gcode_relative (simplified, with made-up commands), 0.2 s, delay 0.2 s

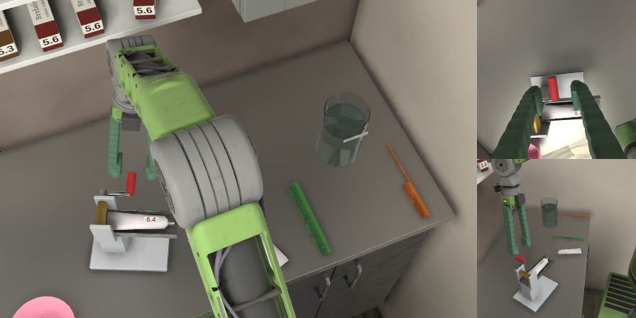R 254 -611 215, 13 6 -99, -97 20 -11, 49. Camera 174 50 1388, -10 -48 -87, -98 18 1

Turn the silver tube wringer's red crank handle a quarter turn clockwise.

G91 G1 X-5.1 Y11.3 Z3.1 A0.0 B0.0 C0.0 S59.7
